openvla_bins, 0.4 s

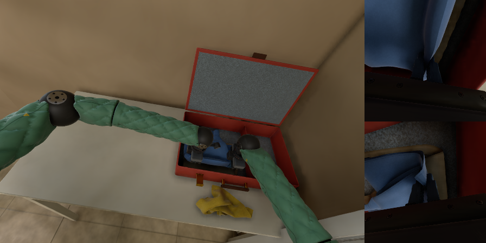R 242 216 833, -11 58 80, -13 79 -60, 8. L 57 185 829, -11 58 81, -12 80 -59, 8. Base. Camera 799, 12 -64 -76

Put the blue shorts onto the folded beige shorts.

127 135 130 125 127 129 11 126 135 130 124 128 127 11 128 128 128
